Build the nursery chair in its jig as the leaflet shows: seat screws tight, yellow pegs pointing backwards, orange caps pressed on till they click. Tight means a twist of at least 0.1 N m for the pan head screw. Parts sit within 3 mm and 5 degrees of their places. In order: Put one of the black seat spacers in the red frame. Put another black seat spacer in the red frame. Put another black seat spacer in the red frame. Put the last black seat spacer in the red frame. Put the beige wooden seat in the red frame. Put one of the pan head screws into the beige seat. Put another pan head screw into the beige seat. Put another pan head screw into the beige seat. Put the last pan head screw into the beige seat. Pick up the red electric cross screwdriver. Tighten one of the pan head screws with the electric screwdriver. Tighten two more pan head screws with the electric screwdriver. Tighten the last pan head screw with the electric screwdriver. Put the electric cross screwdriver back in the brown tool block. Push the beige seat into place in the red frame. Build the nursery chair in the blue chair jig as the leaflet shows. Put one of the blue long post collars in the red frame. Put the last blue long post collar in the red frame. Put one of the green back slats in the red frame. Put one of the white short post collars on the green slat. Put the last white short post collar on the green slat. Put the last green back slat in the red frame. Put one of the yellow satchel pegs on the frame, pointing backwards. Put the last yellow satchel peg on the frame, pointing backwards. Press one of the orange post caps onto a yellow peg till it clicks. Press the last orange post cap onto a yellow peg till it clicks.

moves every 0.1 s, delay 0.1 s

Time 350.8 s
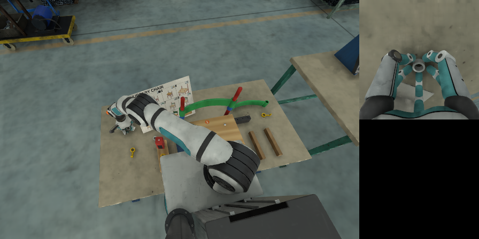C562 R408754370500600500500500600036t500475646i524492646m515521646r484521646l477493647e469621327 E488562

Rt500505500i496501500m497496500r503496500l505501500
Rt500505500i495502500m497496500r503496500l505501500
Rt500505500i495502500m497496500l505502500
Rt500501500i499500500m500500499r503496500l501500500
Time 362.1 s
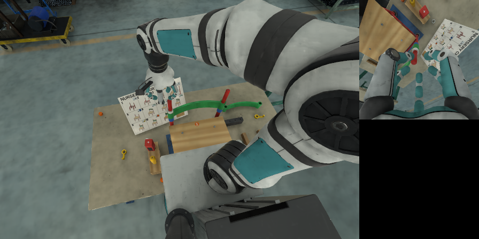C562 R482627349500600500500500600046t500469646i530490646m518525646r482525647l471490646e542526274 E488562

R468538499t500498500r499501500l498500500
R473546500t500499500
R476549500t500499500i501499500m501501500
R479551499
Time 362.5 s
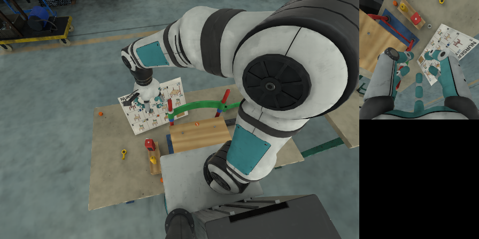C562 R468644348501600500500500600049t500468647i531490646m519526646r481526647l469490646e531527285 E488562

R480551499t500499500m501501500r499501500l499499500
R481551500i501500500
R481552500t500499500i501500500l499499500
R481552499m500501500
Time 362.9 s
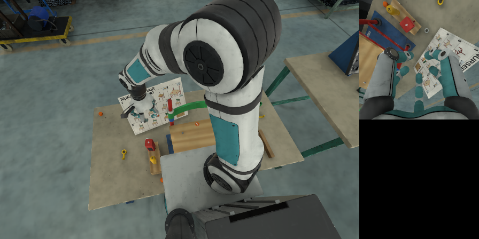C562 R459666348501600500500500600051t500467647i532490646m520527647r480527647l468490646e516532298 E488562

R482552500t500499500i501500500m501501500r500501500l499500500
R483552499t500499500
R484552499t500499500i501500500m501501500r499501500l499500500
R485552499t500499500
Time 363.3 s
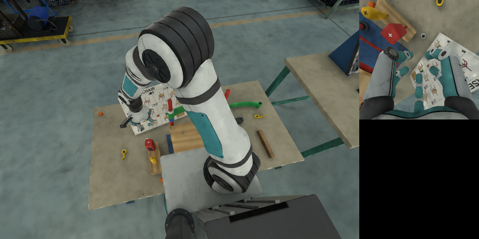C562 R451689348501600500500500600053t500466647i532490647m520528647r480528647l468489646e500543309 E488562

R488553499t500499500i501499500r499501500l499500500
R492554499m500501500
R495555499t500499500i501499500l499500500
R497555499i501500500
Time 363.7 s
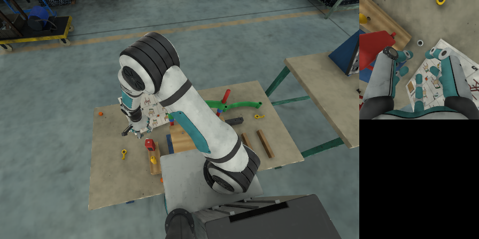C562 R445713348501600500500500600055t500465647i533489647m521528647r479529647l467489646e486558317 E488562

R498553499
R500550499
R501543499
R501531499
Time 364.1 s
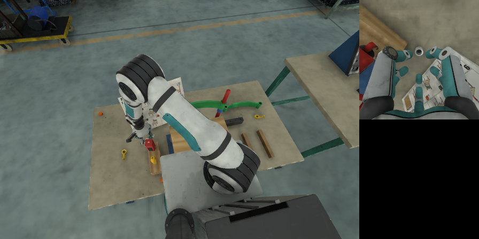C562 R444736348501600500500500600055t500464647i534489647m521529647r479529647l466489646e477577324 E488562

R501517499
R501506499
hold
hold
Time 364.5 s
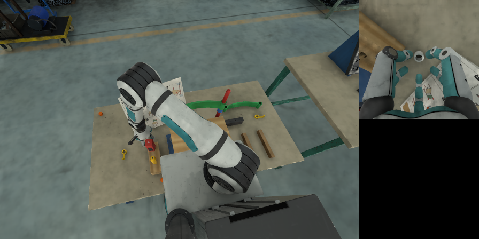C562 R444743347500600500500500600055t500464647i534489647m521529647r479529647l466489646e474585326 E488562

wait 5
R501507500t500503500i497501500m498497500r502497500l503501500
R501515500t500503499i496501499m497496499r503496498l504501499
R501520499t500501500i499500500m499499500r501499500l501500500
R501520499t500503500i497501500m499498500r502497500l503501500
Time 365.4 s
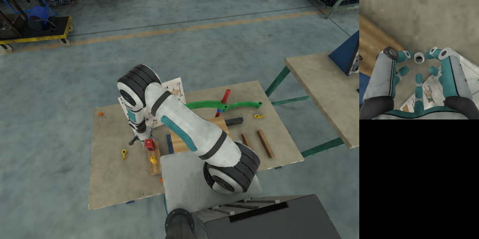C562 R444746348500600500500500600051t500466646i532490646m519527647r480527647l468490646e473588327 E488562

R501516499t500504501i496501501m498497501r502497501l504501501
R501510499m498496500r503496500
R501505500t500505500i495502500m497496500r503496500l505501500
Rt500503498i496502498m497496498r503496498l504501498
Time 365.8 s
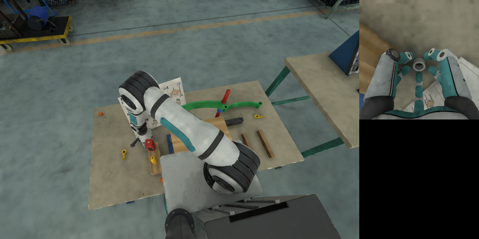C562 R444754347500600500500500600044t500470647i529490647m518524647r483524647l471491647e472594327 E488562

Rt500507497i491503496m494492496r506492496l509503496
Rt500503500i497501500m499498500r501498500l503501500
Ri498501501m499498501r501499501l502501501
Rt500501502i499500502m500500502r500500502l501500502
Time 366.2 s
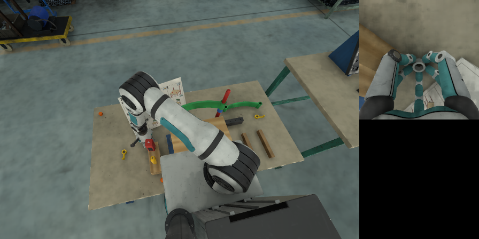C562 R444754348500600500500500600030t500476645i522493645m513518644r487518644l478493645e471595328 E488562

Rt500503501i497501501m498498501r502498501l503501501
Rt500504500i496501500m497497500r502497500l504501500
Rt500505500i495502500m497496500r503496500l505502500
Ri499500500m497496500r503496500l501500500
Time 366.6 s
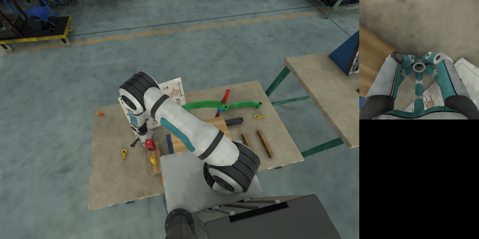C562 R444754348500600500500500600028t500478647i521493647m513518647r487517647l480493647e471595328 E488562

Rt500504498i494502497m497496497r503496497l505502497
R501499499t500507495i489504493m494491493r507491493l511504493
Rt500511494i484505491m491487491r509487491l516505491
Rm491488492
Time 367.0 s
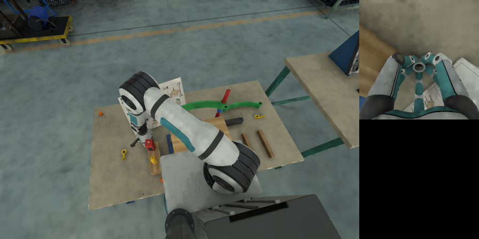C562 R444754348500600500500500600024t500480647i519494647m512516646r488516646l481494646e471595328 E488562

Ri486505492m491489493r508488493l514504493
hold
R500499499
hold
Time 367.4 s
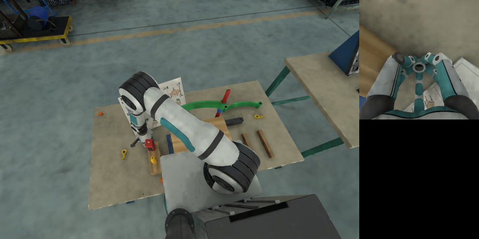C562 R444754347500600500500500600023t500480646i519494646m512516646r489516646l482494646e471595328 E488562

hold
hold
R501489500
R502478500
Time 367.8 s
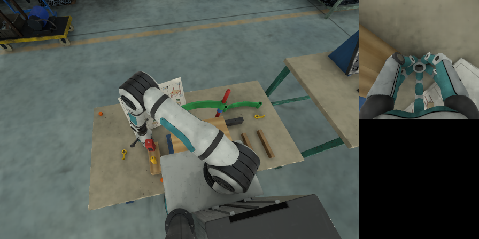C562 R444754347500600500500500600023t500480646i519494646m512516646r489516646l481494646e471595327 E488562

R504465502
R507455503
R511449507500499500500
R515448510r507488493l514503493
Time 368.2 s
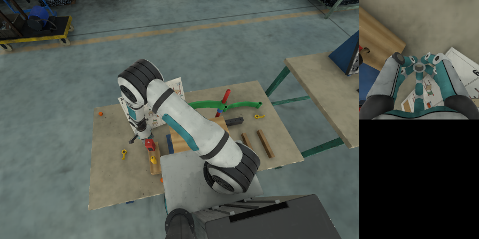C562 R446737349500600500500500600023t500480646i519494646m512516646r489516646l482494646e475582326 E488562

R518448512
R521449514500499499500
R523451516
R524452516500499499500
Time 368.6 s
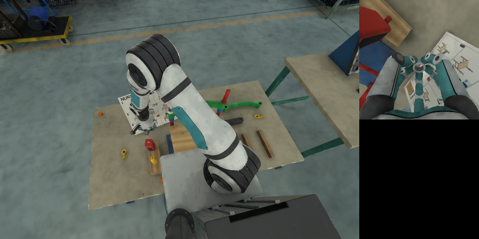C562 R454715355500600500498500600023t500480646i519494646m512516646r489516646l482494646e487563324 E488562

R525453517499499500500
R526453517499498500500
R526453517
R526453516500499499500
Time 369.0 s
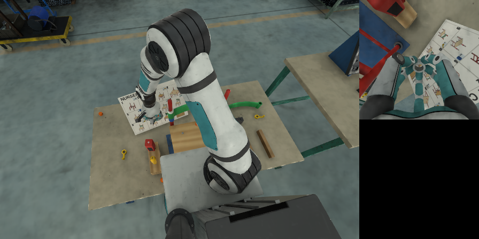C562 R464695362499600500496500600023t500480646i519494646m512516646r489516646l482494646e501549320 E488562

R527453514500499499500
R528453513500498499500
R529453512
R530453510500499500500
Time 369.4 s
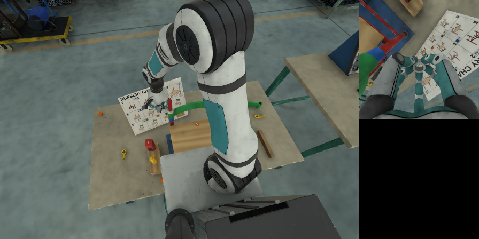C562 R476675368500600500494500600023t500480646i519494646m511516646r489516646l482494646e514538313 E488562

R530453509500499500500
R531453508500499499500
R534455506500498499500
R537458504
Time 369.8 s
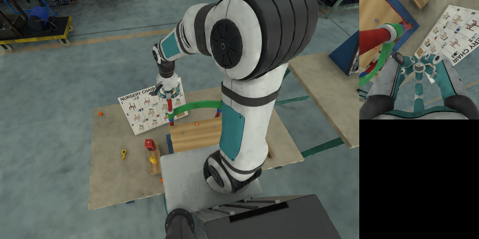C562 R489654372500600500492500600023t500480646i519494646m511516646r489516646l482494646e526531302 E488562

R541463502t500510495i487506493m491490493
R545467499500499499500
R549472496
R551477494500499499500
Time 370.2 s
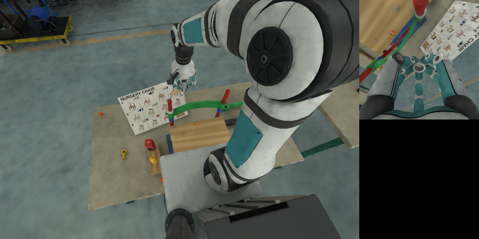C562 R507639373500600500490500600023t500480646i519494646m511516646r488516646l482494646e535527290 E488562

R553482492
R554486490
R555489489
R555491489
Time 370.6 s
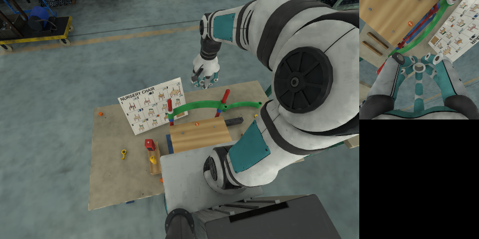C562 R529632369500600500490500599023t500480646i519494646m511516646r488515646l482494646e540526279 E488562

R553492489
R549494490
R538496492
R526498495
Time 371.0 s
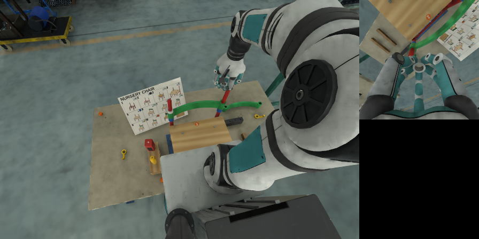C562 R550628365499600500490500599023t500480646i519494646m511516646r488515646l482493646e539526272 E488562

R513500498
hold
R501500500500499500500
hold
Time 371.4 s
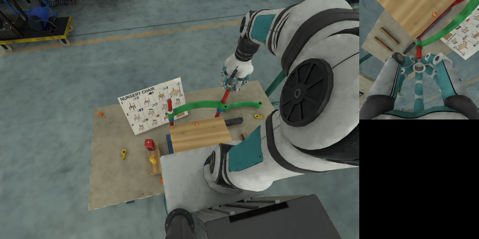C562 R555628364500600500490500599023t500480646i519494646m511516646r488515646l482493646e539526271 E488562

Rt500510494i487504493m492489493r509489492
hold
hold
R500500500
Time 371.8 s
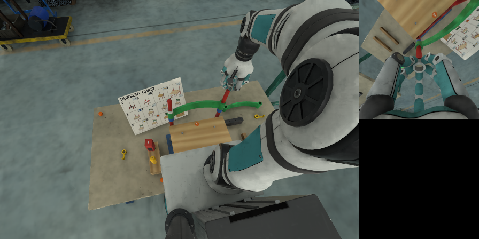C562 R555628364500600500489500599023t500480646i519494646m511516646r489516646l482494646e539526271 E488562

R500501501
hold
R501500500
hold
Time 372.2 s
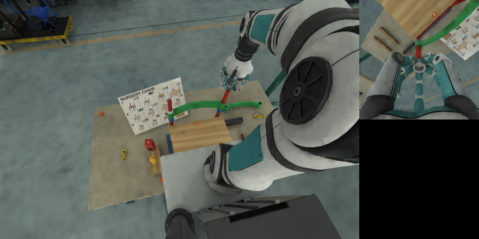C562 R555629364500600500489500599023t500480646i519494646m512516646r489516646l482494646e539526272 E488562

hold
R501504499500501500500
R502508498
R502509498
R501507499
